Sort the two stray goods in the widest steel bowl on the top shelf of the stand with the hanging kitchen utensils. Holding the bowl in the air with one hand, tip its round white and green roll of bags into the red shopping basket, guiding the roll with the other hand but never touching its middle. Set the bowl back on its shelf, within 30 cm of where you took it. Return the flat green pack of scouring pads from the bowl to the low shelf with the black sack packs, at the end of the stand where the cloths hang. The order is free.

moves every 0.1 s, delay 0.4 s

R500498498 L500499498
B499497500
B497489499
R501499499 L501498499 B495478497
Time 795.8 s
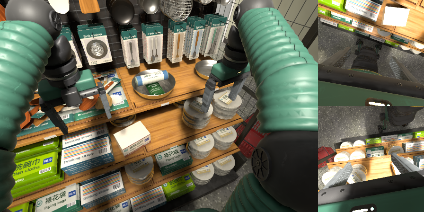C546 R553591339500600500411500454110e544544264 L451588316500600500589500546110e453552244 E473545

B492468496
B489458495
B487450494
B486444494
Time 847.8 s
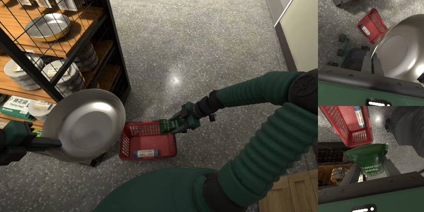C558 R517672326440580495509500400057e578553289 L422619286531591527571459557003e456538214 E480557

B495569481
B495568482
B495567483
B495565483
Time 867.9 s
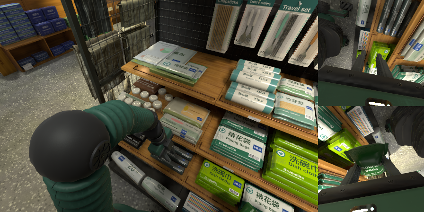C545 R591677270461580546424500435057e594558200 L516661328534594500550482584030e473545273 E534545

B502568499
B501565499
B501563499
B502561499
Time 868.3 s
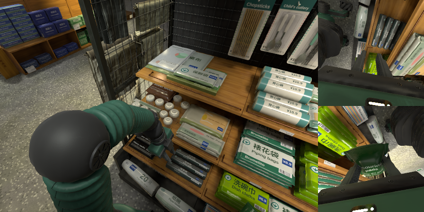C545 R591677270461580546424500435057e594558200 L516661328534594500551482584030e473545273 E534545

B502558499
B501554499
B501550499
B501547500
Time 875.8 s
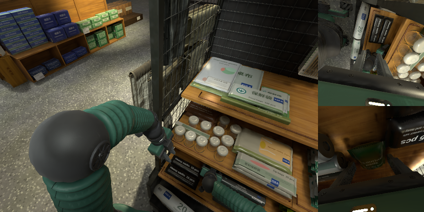C545 R587746350535573558415500552088e597654254 L516662328534594500550482584030e473545273 E534545

R479471465e511490491
R478472463e509492492
R477472463e508492494
R477471463e505494496
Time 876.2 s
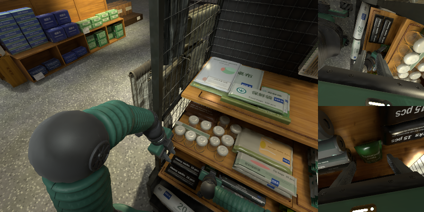C545 R580733338535573558415500552088e606647248 L516661328534594500550482584030e473545272 E534545

R479472464e503495498
R481476469e501496500
R485481475e499498502
R490487484e499500502
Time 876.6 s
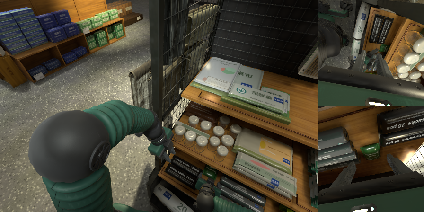C545 R572723325535573558415499552088e609644246 L516661328534594500550482584030e473545273 E534545

R494492490
hold
hold
hold
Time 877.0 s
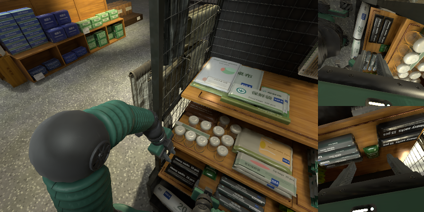C545 R563713311535573558415500552088e610643245 L516661328534594500550482584030e473545273 E534545

hold
hold
hold
hold
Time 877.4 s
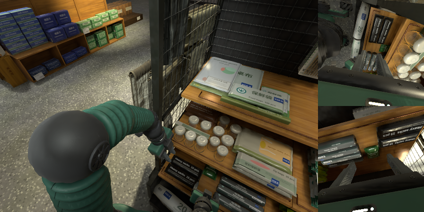C545 R562711309535573558415500552088e610642245 L516661328534594500550482584030e473545273 E534545

hold
hold
hold
hold
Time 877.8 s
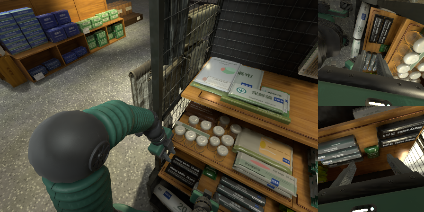C545 R562711309536573558415500552088e610642245 L516661328534594500550482584030e473545273 E534545

hold
hold
hold
hold
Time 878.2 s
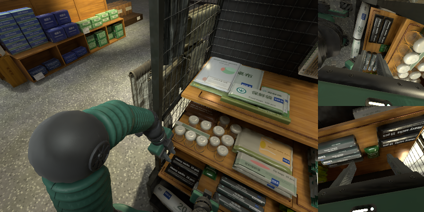C545 R562711309536573558415500552088e610642245 L516661328534594500550482584030e473545273 E534545

done
